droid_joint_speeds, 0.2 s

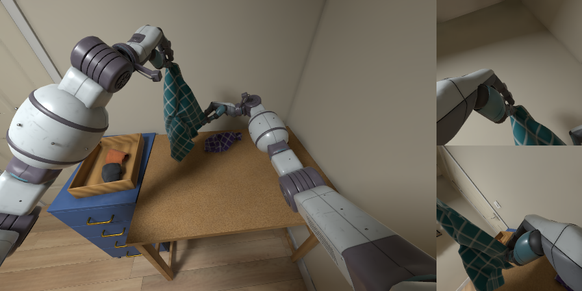R joints 68 12 -19 53 94 -79 0, 854 -6 1069, -48 80 -37, 85 53 5, 0, tips 21 47 155, 30 63 155, 6 62 155. L joints 69 36 -33 120 19 -60 39, 787 103 1359, 76 -22 -62, -59 19 -79, 0, tips 23 -51 151, 30 -70 154, 6 -67 152. Torso joints 525. Base. Head -6 41. Camera 165 -8 1508, 75 -8 -66, -10 -99 0

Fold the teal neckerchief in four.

[0.00, 0.00, 0.00, 0.00, 0.00, 0.00, 0.00, 1.00, 0.009, 0.075, -0.037, -0.001, -0.052, -0.025, 0.005, -0.029, -0.016, 0.00, 0.00, 0.00, 0.00, 0.00, 0.00, 0.00, 1.00, 0.000, 0.000, 0.000, 0.000, 0.000, 0.000, 0.000, 0.000, 0.000, 0.000, 0.000, 0.000, 0.00, 0.00, 0.00]
